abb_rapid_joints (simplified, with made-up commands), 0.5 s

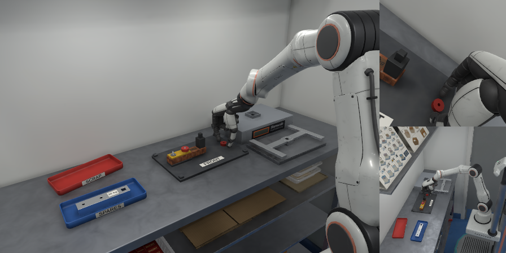R joints 15 17 104 26 32 -58, 694 -84 35, 3 1 -100, 99 16 3, 21, tips 21 36 177, 21 96 178, 9 61 97, -14 57 86, -31 57 78. Torso joints 368. Base. Camera -151 450 531, 83 -38 -40, -43 -90 -3
MoveAbsJ [14.6,16.7,103.7,25.9,31.7,-57.8], v10, fine, tool0;
g_MoveTo 21.2;
Set_thumb [21.3,36.0,176.5];
Set_index [21.2,96.1,178.1];
Set_middle [9.4,60.9,97.0];
Set_ring [-14.1,57.3,85.8];
Set_little [-31.2,56.7,77.8];
Set_torso [368.4];
Set_base [0.0,0.0,0.0];

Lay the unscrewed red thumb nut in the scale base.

MoveAbsJ [14.5,15.7,102.9,23.6,33.3,-56.2], v30, fine, tool0;
g_MoveTo 24.8;
Set_thumb [21.3,32.2,177.4];
Set_index [21.0,95.7,178.0];
Set_middle [8.4,60.6,102.2];
Set_ring [-14.1,57.6,91.5];
Set_little [-30.6,56.7,82.7];
Set_base [-0.2,0.1,0.0];
